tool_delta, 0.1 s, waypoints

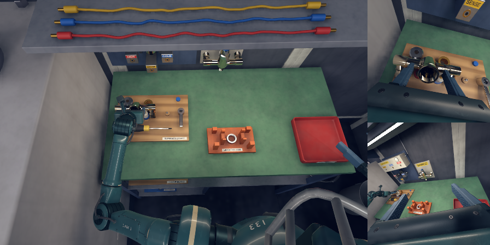R 491 608 215, -39 29 88, 92 12 37, 110. L -214 909 462, -1 72 70, 100 0 1, 72. Base. Camera 994, 0 91 40, 100 -1 0

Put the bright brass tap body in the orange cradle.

R500500501500500500500 L496499509500499500501 B500500500
